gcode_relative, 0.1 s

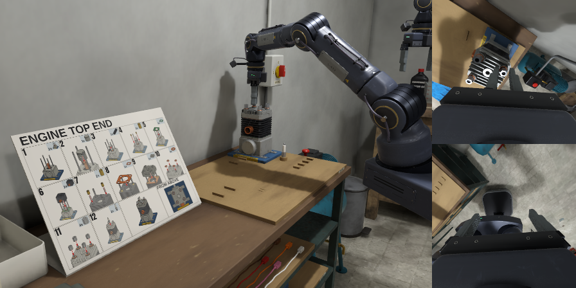R 340 -125 1209, 0 0 -100, 0 -100 0, 110. L 593 398 1072, 0 1 -100, 87 -50 -1, 22. Base. Camera -724 959 1298, 92 -28 -27, -29 -96 0

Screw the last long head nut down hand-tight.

T2 G91 G1 X-0.1 Y0.5 Z-0.4 A-0.4 B-0.3 C12.7 S22.1
